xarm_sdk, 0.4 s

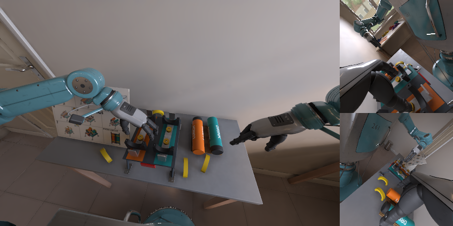R 371 -221 993, 0 0 -100, 6 100 0, 63, tips 15 -6 125, 15 100 126, 6 44 74. L 371 150 977, 2 -1 -100, 3 100 -1, 81, tips 15 3 124, 23 -93 126, 6 -94 125. Base. Head 8 47. Camera 161 11 1328, 68 10 -73, 14 -99 0
right.set_servo_cartesian([370.7, -221.2, 992.5, -179.8, 0.1, 176.4])
right.set_gripper_position(559)
right.move_thumb(15.1, -6.3, 124.7)
right.move_index(15.1, 99.7, 125.6)
right.move_middle(6.3, 43.7, 74.3)
left.set_servo_cartesian([371.4, 150.3, 976.7, -179.6, 0.9, 178.3])
left.set_gripper_position(721)
left.move_thumb(15.3, 2.8, 124.3)
left.move_index(23.3, -93.0, 126.4)
left.move_middle(6.5, -94.3, 125.2)
base.move(0.0, 0.0, 0.0)
head.move(8.0, 46.5)

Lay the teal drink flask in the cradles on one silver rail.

right.set_servo_cartesian([371.0, -221.2, 992.2, -179.9, 0.1, 176.4])
right.set_gripper_position(556)
right.move_thumb(15.1, -6.4, 124.9)
right.move_index(15.2, 99.7, 125.7)
right.move_middle(6.3, 43.7, 74.4)
left.set_servo_cartesian([400.0, 60.7, 959.2, -179.6, 3.0, 178.7])
left.set_gripper_position(596)
left.move_thumb(15.3, -8.3, 124.2)
left.move_index(23.4, -90.4, 125.4)
left.move_middle(6.5, -90.2, 125.3)
base.move(0.0, 0.1, 0.0)
